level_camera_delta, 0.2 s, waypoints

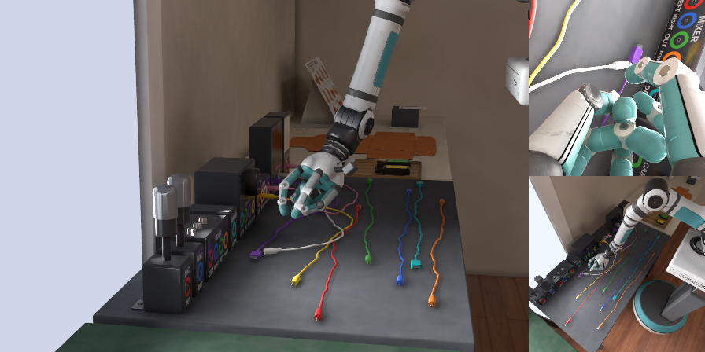R 67 449 1660, -50 72 -48, -81 -21 55, 21, tips 0 12 126, 25 -8 147, 15 21 147, 14 -10 106, 22 8 82. Base. Camera 519, 0 21 98, 100 0 0

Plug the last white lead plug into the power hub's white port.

R495501490500519500514t500516475i500500500m500500499r499493488l498497511
